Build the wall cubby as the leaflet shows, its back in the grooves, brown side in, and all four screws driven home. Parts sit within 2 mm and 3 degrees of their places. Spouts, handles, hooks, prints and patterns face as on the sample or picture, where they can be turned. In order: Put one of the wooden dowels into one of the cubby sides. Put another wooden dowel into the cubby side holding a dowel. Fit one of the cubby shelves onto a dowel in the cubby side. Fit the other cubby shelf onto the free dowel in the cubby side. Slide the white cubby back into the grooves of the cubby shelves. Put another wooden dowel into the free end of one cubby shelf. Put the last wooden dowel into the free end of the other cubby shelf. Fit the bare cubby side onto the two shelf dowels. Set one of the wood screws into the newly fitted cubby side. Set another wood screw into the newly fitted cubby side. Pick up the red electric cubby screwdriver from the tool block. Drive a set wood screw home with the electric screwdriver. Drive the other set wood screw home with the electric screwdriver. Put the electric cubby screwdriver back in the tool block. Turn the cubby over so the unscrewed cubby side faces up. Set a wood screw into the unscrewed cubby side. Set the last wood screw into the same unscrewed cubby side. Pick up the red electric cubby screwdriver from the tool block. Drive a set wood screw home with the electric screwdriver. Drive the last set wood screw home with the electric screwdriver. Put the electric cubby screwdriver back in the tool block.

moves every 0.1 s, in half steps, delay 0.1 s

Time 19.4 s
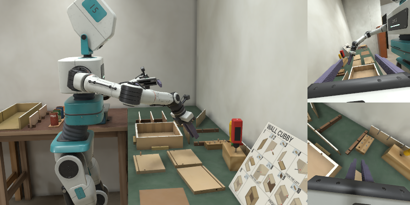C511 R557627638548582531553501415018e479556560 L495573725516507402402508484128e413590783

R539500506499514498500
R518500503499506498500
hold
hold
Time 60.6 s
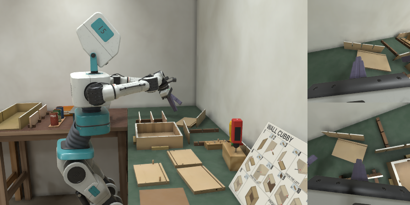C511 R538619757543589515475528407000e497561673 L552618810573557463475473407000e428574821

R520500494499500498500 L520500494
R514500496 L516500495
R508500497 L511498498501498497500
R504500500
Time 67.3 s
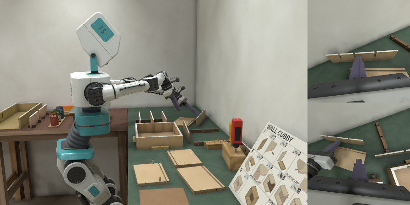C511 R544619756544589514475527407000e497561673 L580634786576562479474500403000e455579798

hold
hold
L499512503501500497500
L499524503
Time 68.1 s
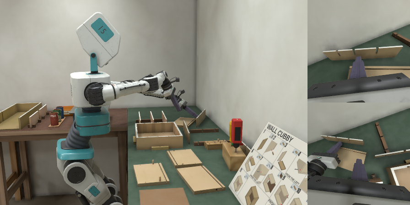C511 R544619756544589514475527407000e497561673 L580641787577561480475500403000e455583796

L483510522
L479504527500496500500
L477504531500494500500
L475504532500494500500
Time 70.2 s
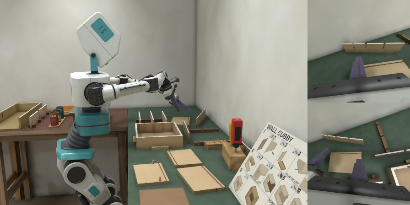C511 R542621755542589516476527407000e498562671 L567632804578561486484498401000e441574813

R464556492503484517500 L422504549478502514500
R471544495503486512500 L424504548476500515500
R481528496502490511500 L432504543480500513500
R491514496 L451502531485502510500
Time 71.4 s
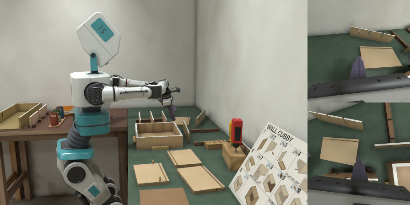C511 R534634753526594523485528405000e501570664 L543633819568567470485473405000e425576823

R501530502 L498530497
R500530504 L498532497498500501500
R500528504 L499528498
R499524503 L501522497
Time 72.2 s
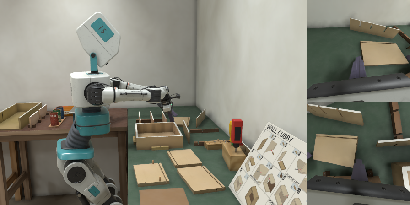C511 R534645754526594523485527405000e500576666 L543644818567568470486472405000e426581822

hold
hold
R499500503 L500500496
R502500506 L500500493
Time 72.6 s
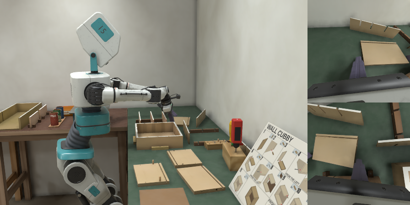C511 R534645754526594523485527405000e500576666 L543644818567568470486472405000e426581822

R501500509 L499500491
R502500511 L498500489
R501500509 L497500492
R500500507 L498500494
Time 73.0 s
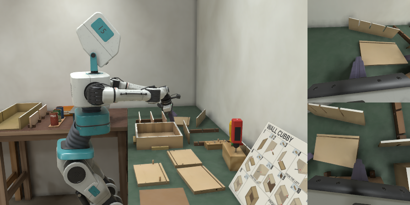C511 R534645756526594523485527405000e499576668 L542644816567568470486472405000e425580822

hold
hold
R500496504 L499496491
R500490504 L500490493
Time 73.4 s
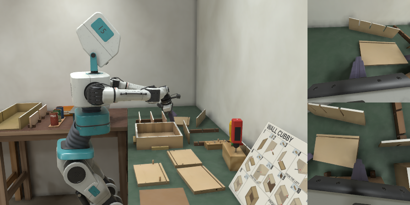C511 R534645756526594522485527405000e499576669 L542644816567568471486473405000e425580822

R500480504502500496500 L502482492499500498500
R500476504 L502476492
R500472504502500496500 L500472493498502497500
R500468504 L500468493498502497500
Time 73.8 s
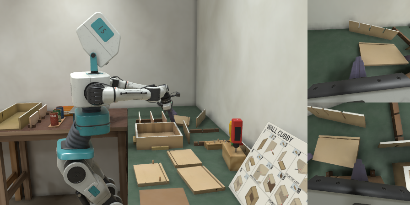C511 R534642756528593522485527405000e499574668 L542640816568568472487473404000e424579823

R499464506501500497500 L499464491498500497500
R499460506501502494500 L499462491497500495500
R497458507501502494500 L498460494
R496460505501500494500 L497460492497500495500
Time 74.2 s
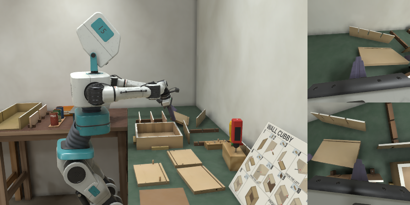C511 R534635756531593521485527405000e499570668 L542633816570565472487473405000e422576825

R494462506501500494500 L497462492
R494464506 L496466493497500495500
R494466506502500496500 L496468493
R494468506501500494500 L495470492497502495500
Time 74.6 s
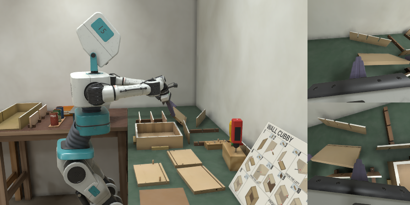C511 R534627756534592520485527405000e499566668 L541625816573563473487473405000e418574826

R494470506501502494500 L495472492497502495500
R497474507501502494500 L497476492497500495500
R503478505501500494500 L505480492498500497500e498490501
R509482504501500494500 L512482490498502497500e508490497
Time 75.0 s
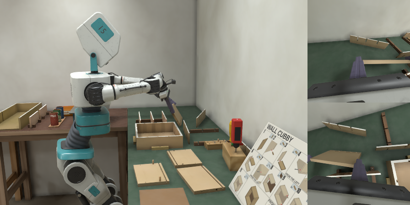C511 R533622757537591519485527405000e499563669 L541621816575560473487473405000e416572827

R520486502 L523486488497502495500
R528488499502500496500 L527490487497500495500
R531492500502500496500 L529496486498500497500
R528494499501500494500 L529496486498500497500
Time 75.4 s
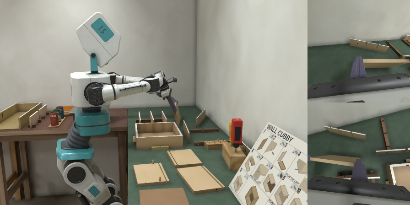C511 R538619756540590519485527405000e499562669 L545618816577557473487473405000e418571826

R524496501 L525498487
R522498501 L521498489499502498500
R515498502503500498500 L517498489499502498500
R509498504 L511498491
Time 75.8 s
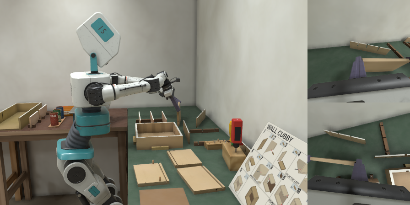C511 R542619755541589518485526405000e498562669 L550618815578556473487473405000e423572824

R505498504502500499500 L506498491
hold
hold
hold
R497498499 L501498497
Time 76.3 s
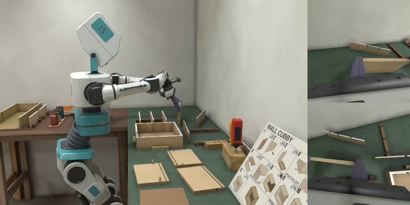C511 R544619755542589518485527405000e498562669 L552618815578556473487473405000e424573824

R496498493 L501498502
R499492487 L502492511
R498486482 L502486518
R496474479 L504472521
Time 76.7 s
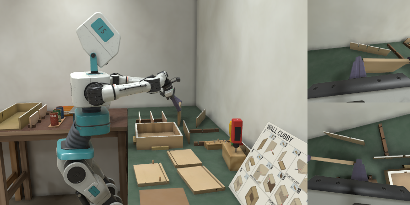C511 R543618753542589519485528405000e499561667 L552617816578556472486473405000e425573823

R497462476500498500500 L504460521
R496456479499492498500 L503454519
R495458482500486496540 L503456517
R497468483501474494500 L503466512
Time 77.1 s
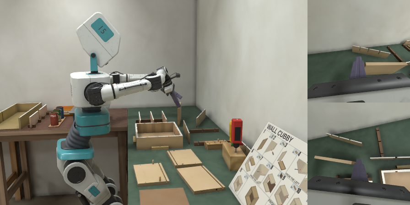C511 R543610748543588521490528404000e501558661 L553608821578556472486472405000e426570823

R496484486500464493500 L502478506
R496498490500454488500 L500488504
R496508493500448486500
R496510493502448485500
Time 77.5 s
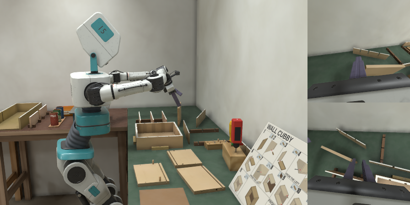C511 R542607746541585534521528406036e504557650 L553604822578556472486472405000e427568822

R495510496502448485500e505514445
R494512499502448485500
R494514502503448482500
R494516502503448482500
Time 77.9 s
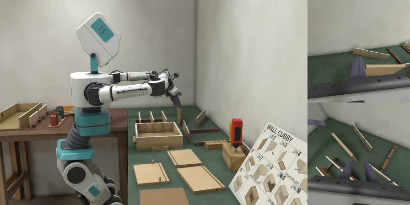C511 R541609745534579550558524422040e505561638 L553604822578556472486472405000e427568822

R495518503502448480500
R500522507502450480500
R500530512502452480500
R503536517501456483500
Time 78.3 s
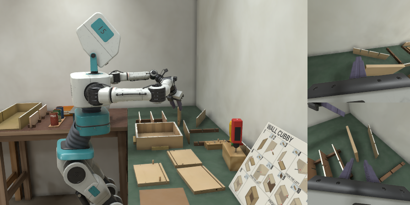C511 R540614746524574563586514451040e505568631 L553604822578556472486472405000e427568822

R504540521501460483500
R505538523502466485500
R504536521501472487500
R503528517499482491500
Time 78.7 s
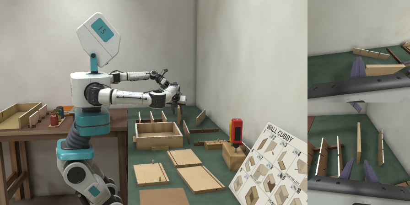C511 R540621750514571569597505475040e505576633 L553604822578556472486473405000e427568822

R503516512498490494500
R502508506
R500502500502498499500
hold
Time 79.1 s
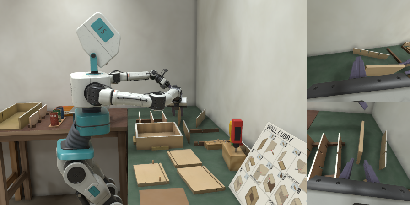C511 R541625753511571570599500484040e505579636 L553604822578556472486473405000e427568822

R500500500500500500500
R500500500
R501502502
R503508508
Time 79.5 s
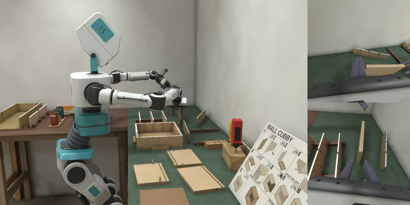C511 R541626753511571570599500485040e505579636 L553604822578556472486472405000e427568822

R502516518498498501500
R503524524
R505528527
R505532530
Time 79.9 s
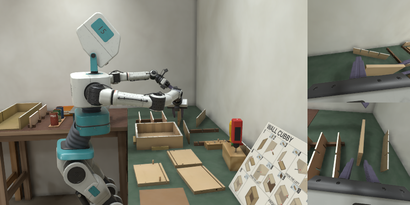C511 R542630757510571570599500486040e505581640 L553604822578556472486473405000e427568822

R504532533
R504534533
R505532530
R504526526
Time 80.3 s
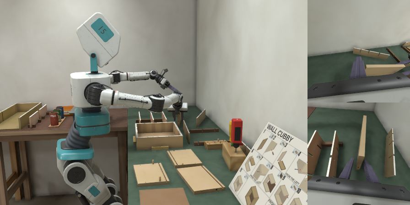C511 R543637764509571570599501486040e503584649 L553604822578556472486473405000e427568822

R503520519500500500460
R503514512
R503508508
hold
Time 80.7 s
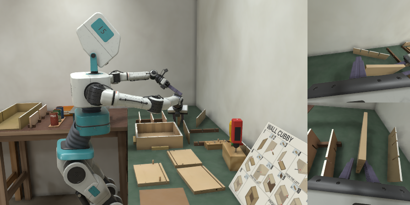C511 R543641768509571570599501486040e502587654 L553604822578556472486473405000e427568822

hold
hold
hold
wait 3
R500490500
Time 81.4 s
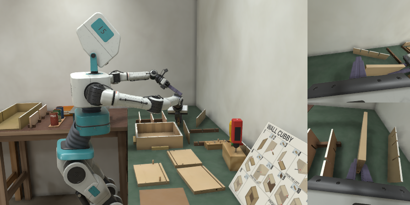C511 R543641768510571570599500486015e502587655 L553604822578556472486472405000e427568822

R499480498
R495466492
R490460480
R483456466
